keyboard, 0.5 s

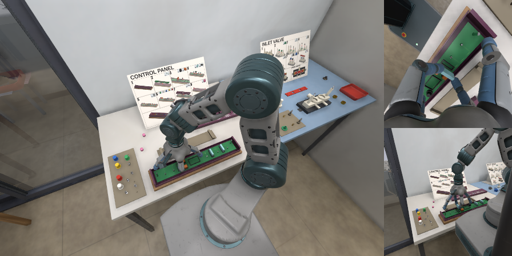R -59 682 339, 0 100 0, -30 0 96, 30, tips 0 -25 157, 102 0 153, 0 24 157, -102 0 153. Base. Head -23 52. Camera 759, 0 79 61, 100 0 0

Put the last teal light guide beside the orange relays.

> a1 f2 s2 x15
